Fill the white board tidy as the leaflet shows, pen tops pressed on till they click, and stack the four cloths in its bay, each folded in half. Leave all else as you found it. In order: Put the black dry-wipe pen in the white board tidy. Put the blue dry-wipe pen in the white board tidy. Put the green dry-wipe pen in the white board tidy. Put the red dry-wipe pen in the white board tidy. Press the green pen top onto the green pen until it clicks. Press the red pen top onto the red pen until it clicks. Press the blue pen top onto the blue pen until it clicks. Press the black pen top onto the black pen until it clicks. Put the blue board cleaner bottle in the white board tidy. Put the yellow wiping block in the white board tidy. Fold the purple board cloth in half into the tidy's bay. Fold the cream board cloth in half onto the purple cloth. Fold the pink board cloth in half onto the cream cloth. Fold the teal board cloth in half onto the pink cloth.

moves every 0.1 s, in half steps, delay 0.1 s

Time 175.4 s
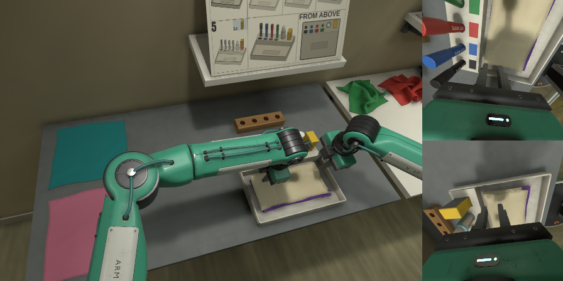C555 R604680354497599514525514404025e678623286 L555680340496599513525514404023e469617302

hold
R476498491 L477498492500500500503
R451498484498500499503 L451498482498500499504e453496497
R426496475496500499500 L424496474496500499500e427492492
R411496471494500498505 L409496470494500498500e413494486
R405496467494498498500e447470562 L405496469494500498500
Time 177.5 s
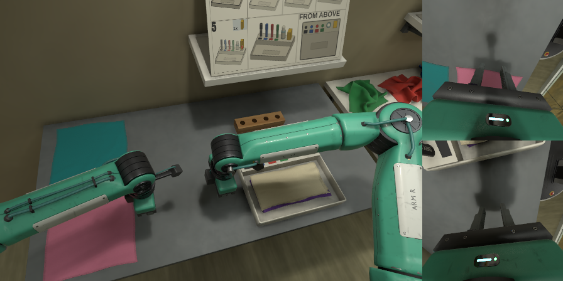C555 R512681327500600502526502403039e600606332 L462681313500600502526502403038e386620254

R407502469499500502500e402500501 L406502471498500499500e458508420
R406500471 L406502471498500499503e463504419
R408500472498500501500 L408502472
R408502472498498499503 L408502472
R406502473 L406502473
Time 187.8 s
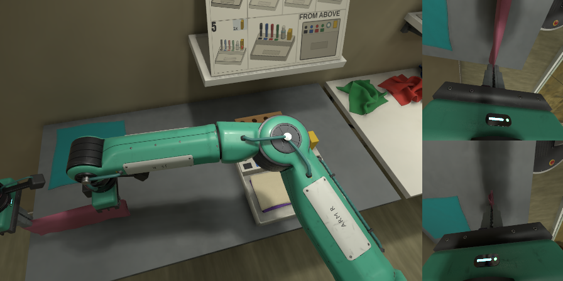C555 R449664310500600500526500403003e542603318 L398664297500600500526500403003e371623208

hold
hold
hold
hold
hold
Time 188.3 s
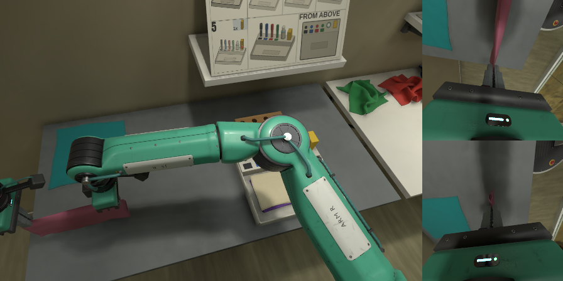C555 R449664310500600500526500403003e542603318 L398664297500600500526500403003e371623208

hold
R522490502 L522490502
R546482507 L546482507
R570472511 L568472511499502502500
R584468513 L584468513
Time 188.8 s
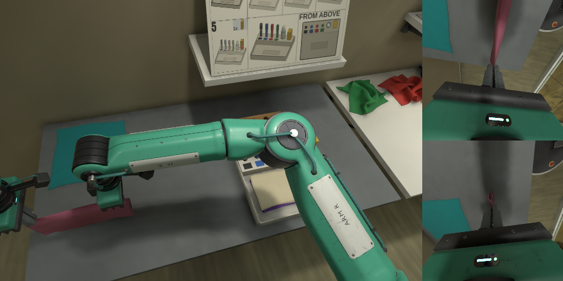C555 R455662311500600500526500403003e550601322 L404661298500600500526500403003e372621213

R589468515 L589468515e510472553
R592474513 L590474513
R592482512e584484520 L590482511
R592488513 L590488511
R594492514 L592492513
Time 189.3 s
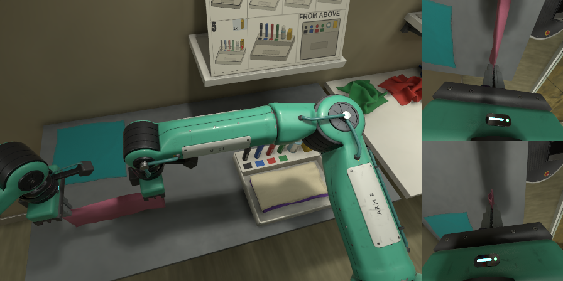C555 R477656315499600500526500403003e570596327 L426655301499600500525500403003e375615225

R594498512 L594498512
R594498512 L594500512500500500500e530478569
R594498512 L592498512e535474568
R594498512 L592496512
R594498512e591506495 L594498512
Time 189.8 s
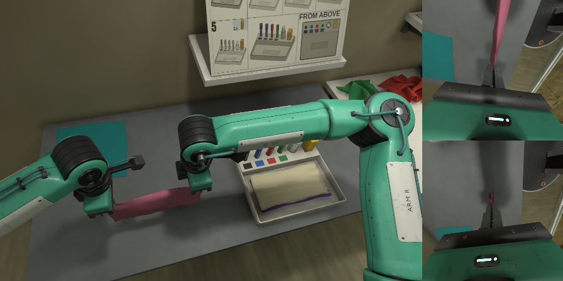C555 R505655319499600500526500403003e601597329 L454655305499600500525500403003e385608248

R594498512e591504488 L594500512
R594498512e592510484 L592498512
R592498512500498500500e590518482 L592498512
R592498512e590516476 L592498512
R592498512 L592498512
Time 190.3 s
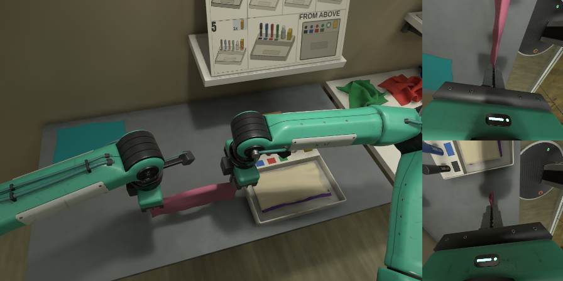C555 R528655322499600500526500403003e622599325 L477655308499600499525499403003e396604263

R592498512 L592498512
R592498513 L590498513e571486557
R592498513501500498500 L590500511
R590498511 L590500511
R590498511 L590498511
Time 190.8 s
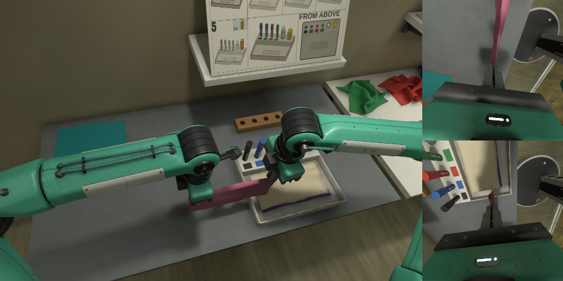C555 R554655326499600500526500404003e647605315 L503655312500600499525499403003e416599280

R590498513e572526445 L590498511e582490542
R590498511e566526444 L590498511
R588498510e559528444 L588498510
R584498511 L584498511
R570498509 L568500509
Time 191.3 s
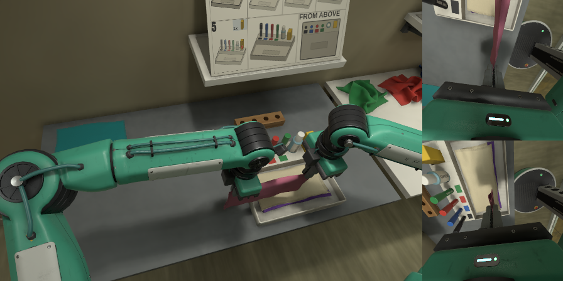C555 R583655330499600500526500404003e670615296 L532655316499600499525499403003e444597293

R557498506 L554500507
R549498503 L548500505
R548500505 L551500504
R553500505 L551500504502500501500e554498509
R553500505 L551500504e554498507
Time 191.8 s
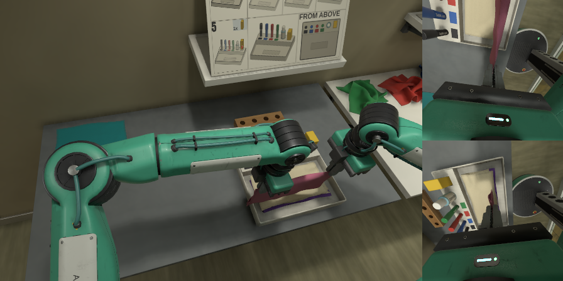C555 R599655332500600499526500404003e678621285 L548655318500600499526499403003e459598296

R551502504 L551502504e552504506
R547506503 L545506502e548508505
R531512502 L531514500
R515520500 L515522500
R504526499 L502526499
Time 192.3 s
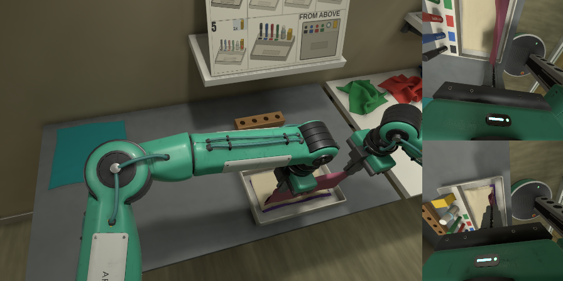C555 R610657333499600499526500404003e682625279 L560657319499600500525500403003e469599297

R499528498 L499528498
R498526501 L498526499
R496522505 L496524505
R494516513 L494518513
R493510519 L493512519
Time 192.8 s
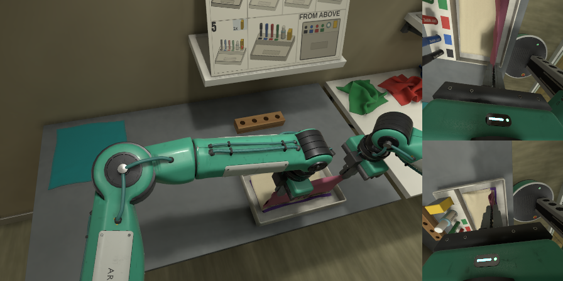C555 R611665334500600499526499404003e682627278 L560665320499600500525500403003e469603299

R492510521502500499500 L490510520
R492510521 L490510520502500501500
R492510523504500501500 L492510523504500501500e504502501
R491512524506500502500 L493512523506500502500
R492516523508500502500 L493516523506500502500
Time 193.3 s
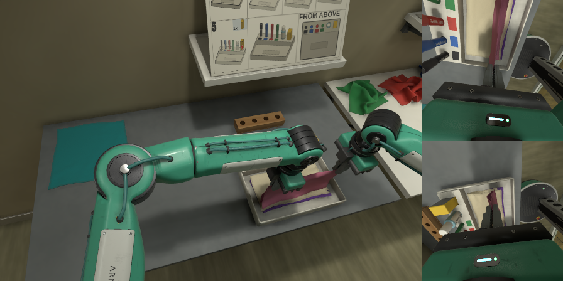C555 R609669341500600501526501404003e680626282 L558669327499600501525501403003e469605299

R492516521508500502500 L492518523506500502500
R493512517506500502500 L491512516506500500500
R495508511504500501500 L493508509506500500500
hold
R498498499502500501500
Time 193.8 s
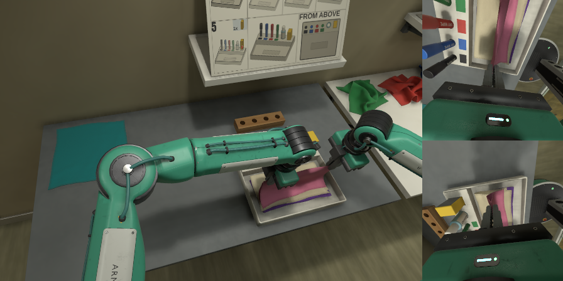C555 R607673347498600506526506404003e679626284 L556673332498600506526507404003e469607300

L499498498
hold
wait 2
R499496496
R497496495 L495498496
hold
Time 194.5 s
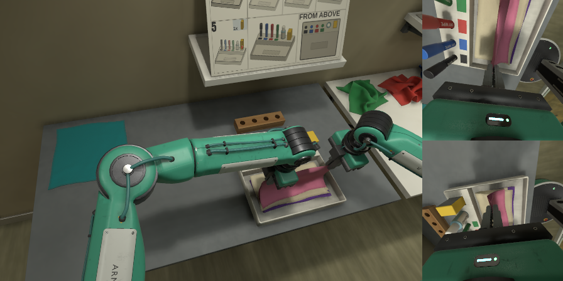C555 R607673347498600507526507404003e679626284 L556673332498600507526507404003e469607300

hold
R499498498
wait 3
R500492492 L501492490498500499500
R503486482498500499500 L503486482
R505480474496500499500 L505478476496500499500
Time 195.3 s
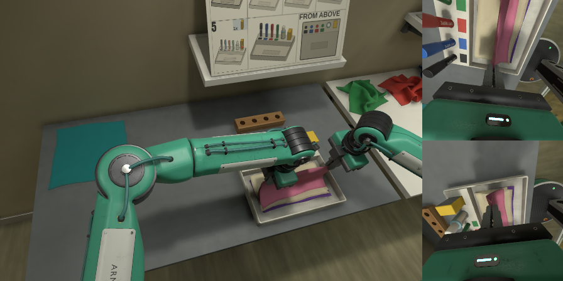C555 R607672346498600506526507404003e680626283 L556673331498600506526506403003e468606300

R506476471494500498500 L506474473
R507476469494500498500 L506474471494500498500
R507478467497500497500 L507476469494500500500e507488496
R508480465497500497500e506496485 L509480467496500501500e507486496
R508484465496500499500 L510484465496500499500e505492497
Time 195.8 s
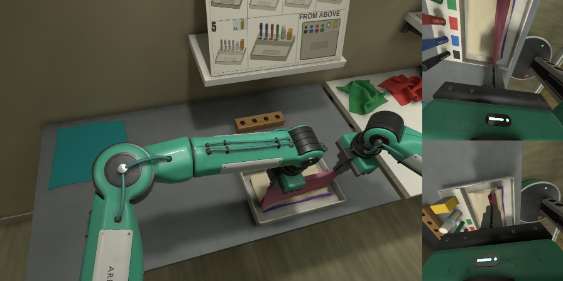C555 R609667337500600502526502404003e682626279 L558666324499600501526502403003e469603299

R507488469 L507488467
R506492471498500499500 L504492470
R505494474 L505496474
R504498478 L504500478
R502504486 L501504488
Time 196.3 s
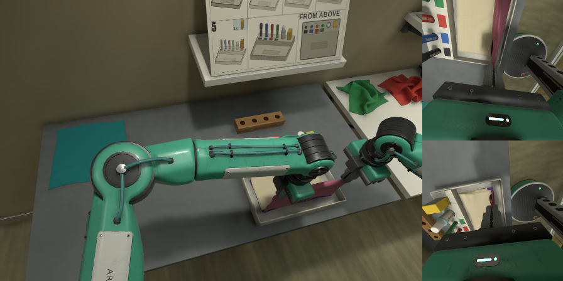C555 R611665330500600501526501403003e684628274 L560665316499600500526500403003e469601298

R499510496 L499508496
R496510507 L496512505
R494508515 L494510513
R493508517 L493508519
R493508519 L492508521
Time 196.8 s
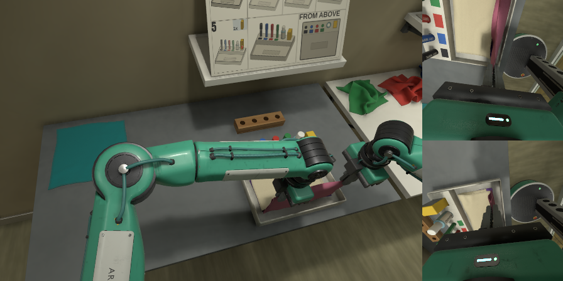C555 R611668332500600500526500403003e683628276 L560667318499600500525500403003e469604299

R492508521 L492508521
R492510521504500501500 L492510521502500501500
R492512521506500502500 L492512521506500502500
R492512521506500502500 L492514521506500500500e504502501
R492514523506500502500 L492516521506500500500
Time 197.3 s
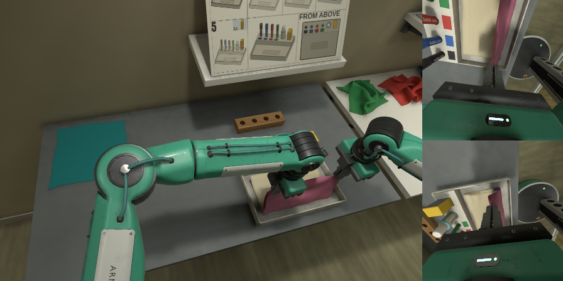C555 R609671337499600502526502403003e682627278 L559670324499600502526502403003e469606299

R492516521506500502500 L492516521506500502500
R494512515506500502500 L494512515506500502500
R497506510 L495506509
L495502503
hold
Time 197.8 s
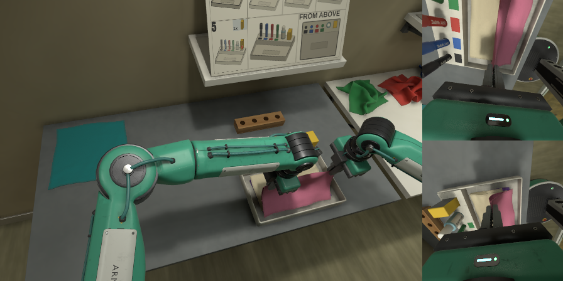C555 R608675343498600506526507404003e681627281 L557674329498600506525506404003e469606300

L499498498
R499498498
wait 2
R496504505504500499500 L497502503504500501500
R495510511506500500500 L495508511506500502500
R493516517506500502500 L493516517506500502500
